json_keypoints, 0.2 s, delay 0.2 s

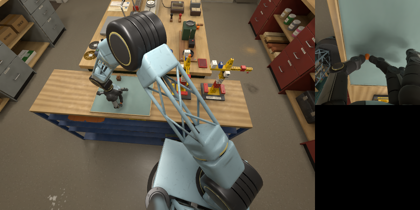R 399 610 864, 6 -15 -99, 97 25 2, 8, tips 0 -18 175, 30 111 168, 0 14 177, -30 108 170. Base. Camera 3 222 1697, 47 13 -87, 28 -96 0
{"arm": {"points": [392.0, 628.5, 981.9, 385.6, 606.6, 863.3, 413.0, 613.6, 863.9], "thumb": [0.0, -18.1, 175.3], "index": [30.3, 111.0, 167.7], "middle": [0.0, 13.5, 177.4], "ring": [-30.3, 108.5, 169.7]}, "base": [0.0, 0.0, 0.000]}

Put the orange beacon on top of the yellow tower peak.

{"arm": {"points": [402.4, 610.3, 1001.0, 400.1, 589.3, 882.5, 419.5, 594.3, 882.9], "thumb": [0.0, -10.2, 172.0], "index": [30.3, 98.3, 175.5], "middle": [0.0, 0.9, 172.2], "ring": [-30.3, 101.5, 173.5]}, "base": [-0.1, 0.0, 0.000]}
